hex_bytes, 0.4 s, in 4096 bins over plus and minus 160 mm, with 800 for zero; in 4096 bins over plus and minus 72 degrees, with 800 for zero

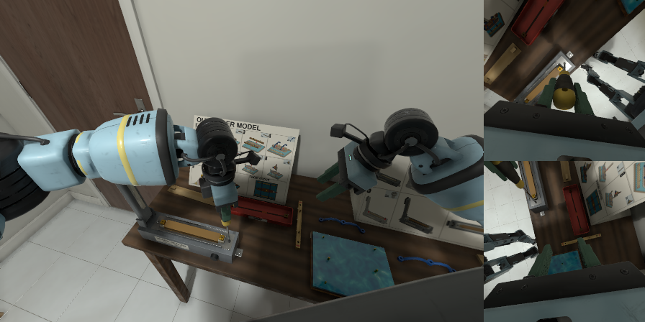R 205 371 326, -44 88 15, 30 -1 95, 50. L -44 415 290, 2 100 -1, 29 -1 -96, 33. Base. Head -10 41. Camera 642, 0 66 76, 100 0 0

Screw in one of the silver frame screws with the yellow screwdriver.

80080080080080080073D8147ED80180B7F7D50FFF800800800800800
